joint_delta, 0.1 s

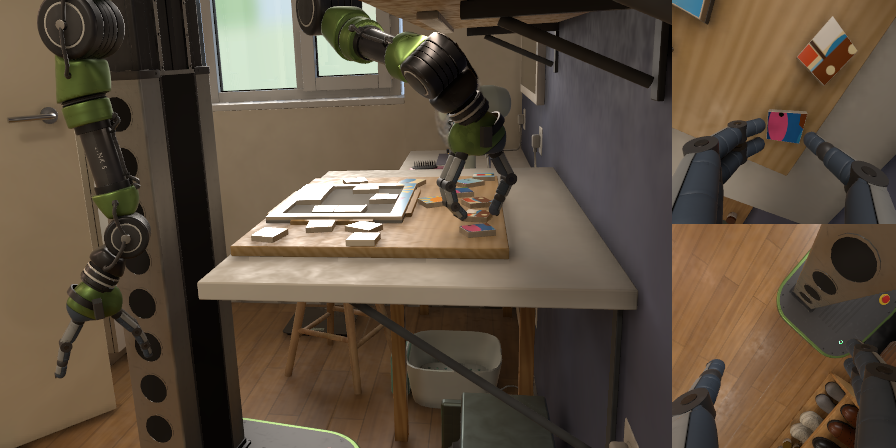R joints -8 -30 41 -25 -49 -19, -104 -267 669, -8 11 -99, 67 74 3, 126, tips 0 -75 146, 12 74 147, -12 74 147. L joints -42 26 52 -41 -69 -95, 527 -95 922, -1 0 -100, 86 51 -1, 41, tips 0 30 145, 12 -28 146, -12 -28 147. Torso joints 837. Base. Camera 668 -1126 1166, -34 91 -25, 94 33 -5

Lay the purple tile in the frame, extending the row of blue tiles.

R500500500500499500500i500500500m500500500 L501503488498507505501t500500500i500500500m500500500 B500500500
